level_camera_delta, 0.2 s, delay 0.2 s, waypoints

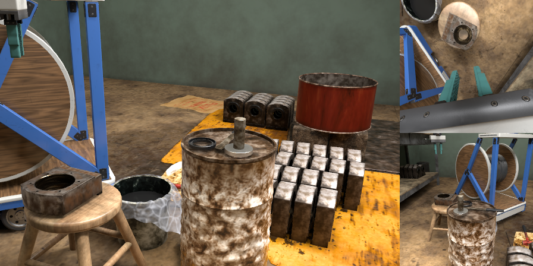R -424 120 935, -1 100 0, 23 0 -97, 30. Camera 807, 0 32 95, 100 -2 0

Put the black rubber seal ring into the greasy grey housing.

R590543526500522500493
